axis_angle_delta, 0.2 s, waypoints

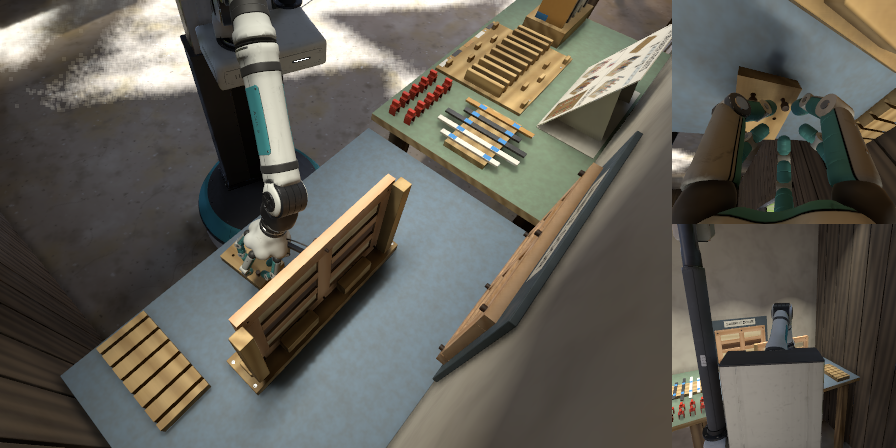R 645 -191 79, -4 -32 -95, -14 -94 33, 40, tips 0 -28 147, 27 -9 146, 16 23 146, -17 23 146, -27 -9 147. Base. Camera 1084 -243 934, -46 27 -85, 44 90 5

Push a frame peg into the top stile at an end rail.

position: 0.4 -0.2 -1.0; gripper: 3.1; thumb: 0.0 0.6 0.0; index: -0.4 0.2 0.0; middle: -0.2 -0.4 0.0; ring: 0.3 -0.4 0.0; little: 0.5 0.1 0.0
base: 0.0 0.0 0.0
